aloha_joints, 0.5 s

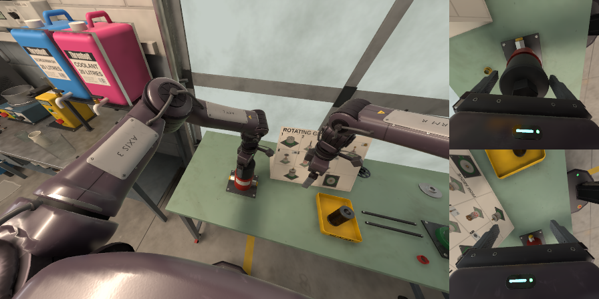R joints 108 37 -121 89 -70 15 67, 537 -224 1103, 0 0 -100, -96 28 0, 110. L joints 99 0 -129 65 -57 24 -130, 567 25 1026, 0 -1 -100, -95 32 0, 110. Torso joints 903. Base. Camera 135 18 1612, 65 17 -74, 25 -97 0
[1.731, 0.003, -2.251, 1.128, -0.992, 0.422, -2.269, 1.00, 1.894, 0.644, -2.111, 1.552, -1.227, 0.260, 1.169, 1.00, 0.903, 0.000, 0.000, 0.000]

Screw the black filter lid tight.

[1.861, 0.053, -2.210, 1.231, -1.054, 0.466, -2.281, 1.00, 1.894, 0.644, -2.111, 1.554, -1.227, 0.259, 1.170, 1.00, 0.903, 0.000, 0.000, 0.000]
